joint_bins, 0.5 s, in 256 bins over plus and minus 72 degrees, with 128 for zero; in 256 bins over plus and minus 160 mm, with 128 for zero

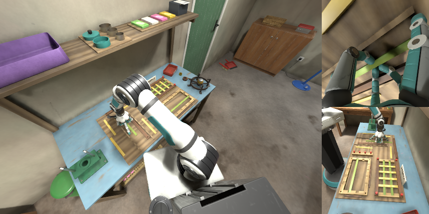R joints -36 56 90 0 34 97, 528 337 13, 0 0 -100, 48 -88 0, 17, tips 0 -16 132, 106 -35 134, 10 13 132, -9 14 132, -108 -35 134. Torso joints 784. Base. Camera 13 170 880, 56 -16 -81, -27 -96 0

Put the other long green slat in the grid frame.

128 122 130 128 131 128 3 128 128 128 122 130 132 128 128 128 127 128 128 129 128 128 128 128 128 128
